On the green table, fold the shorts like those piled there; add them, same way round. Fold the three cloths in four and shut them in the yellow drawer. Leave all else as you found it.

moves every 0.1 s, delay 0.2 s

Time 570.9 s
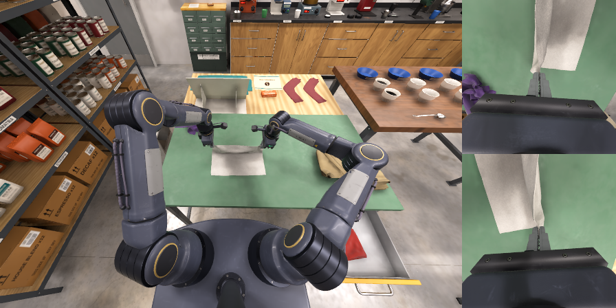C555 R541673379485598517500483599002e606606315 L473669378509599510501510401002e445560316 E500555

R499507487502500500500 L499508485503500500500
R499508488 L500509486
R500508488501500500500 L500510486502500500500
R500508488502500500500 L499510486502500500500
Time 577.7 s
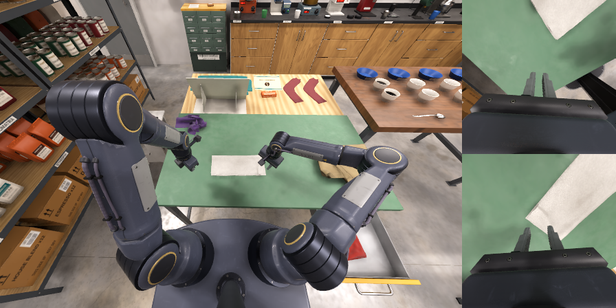C555 R545684357492599509424488564035e612602309 L449666342499600507576505435014e449542295 E500555

R500506506499484499500 L480490502498486500500
R500506507499484498500 L481490502498486500500
R500506507499484498500e493510508 L480490502499485500500
R499505506499484498500e494510507 L480490502499485499500
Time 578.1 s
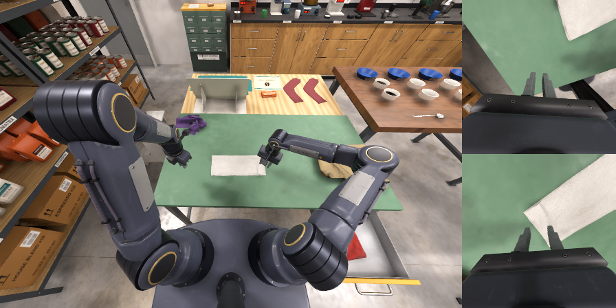C555 R545687360492600505409491540035e609605312 L440662344499600504589503455014e446541294 E500555

R500505506499484499500 L481490502498486499500
R500505507499484499500 L481490503498486500500
R500506507499484498500 L481491503499486500500
R500505506500485498500 L482491502499487500500
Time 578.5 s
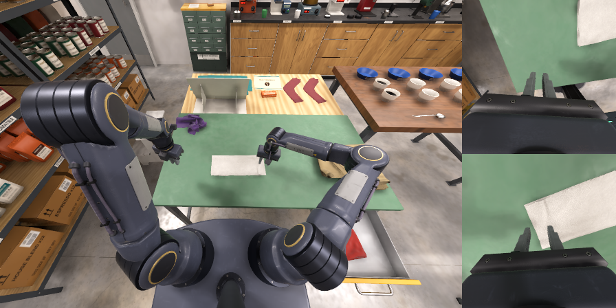C555 R545689363494600502402493520035e607608314 L432658345500600502596501474014e445541293 E500555

R500503503500491499500 L488494500499492500500
L496497499500497500500
hold
hold
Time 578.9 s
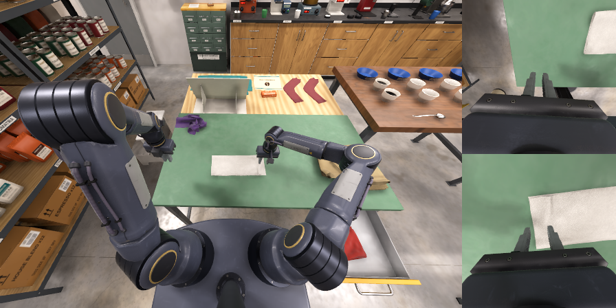C555 R545692366496600500400496500035e605610317 L425654346500600499600500491014e444541293 E500555

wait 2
L500500499
L500500500
hold
L500500499
hold
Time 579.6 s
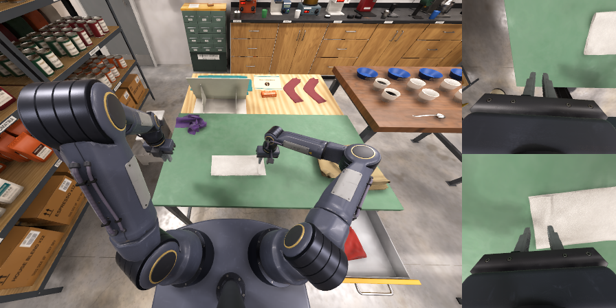C555 R545692366496600500400496500035e605610317 L425654346500600500600500492014e443541293 E500555

hold
R500501500
R499503500
R499504499
R499505499
